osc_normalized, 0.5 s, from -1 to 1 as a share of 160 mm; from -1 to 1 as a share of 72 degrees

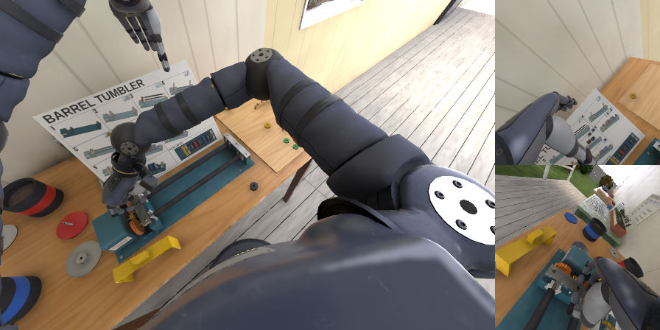R 385 190 917, 0 0 -100, -27 96 0, 9, tips 18 30 107, 19 63 108, 6 45 62, -10 42 56, -22 42 51. L 610 -28 1179, 0 0 -100, -100 0 0, 96, tips 15 12 123, 21 -106 124, 4 -106 125, -13 -107 122, -28 -104 102. Base. Camera 112 -30 1385, 47 -22 -85, -43 -90 0

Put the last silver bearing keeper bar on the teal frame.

[0.004, 0.008, -0.038, 0.002, 0.000, 0.000, 1.00, 0.000, 0.000, 0.000, 0.000, 0.000, 0.000, 0.000, 0.000, 0.000, 0.000, 0.000, 0.000, 0.000, 0.000, 0.000, 0.000, 0.000, 0.000, 0.000, 0.000, 0.000, -1.00, 0.000, 0.000, 0.000, 0.000, 0.000, 0.000, 0.000, 0.000, 0.000, 0.000, 0.000, 0.000, 0.000, 0.000, 0.000, 0.000, 0.000, 0.000]
